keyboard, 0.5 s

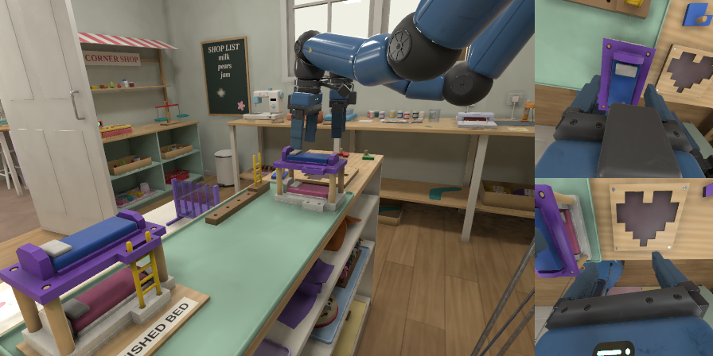R 207 158 893, -1 100 0, 33 0 94, 94. L 88 157 772, -9 100 5, 49 0 87, 79. Camera 329, -1 32 95, 100 5 0

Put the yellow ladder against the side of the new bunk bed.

L> a92 r4 w46 i11 j21 x26
